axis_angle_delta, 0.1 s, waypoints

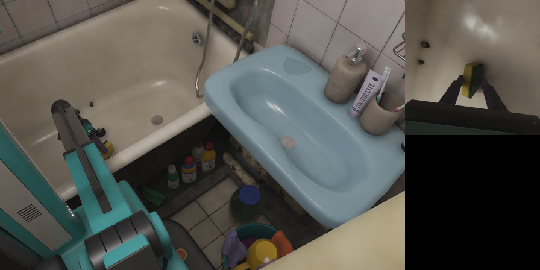R 189 644 55, 24 -34 -91, -35 84 -41, 54. Camera 40 -263 1379, 35 44 -83, 80 -60 2

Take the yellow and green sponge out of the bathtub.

position: 0.2 -0.4 -1.0; rotation: 0.88 0.22 0.42 0.1
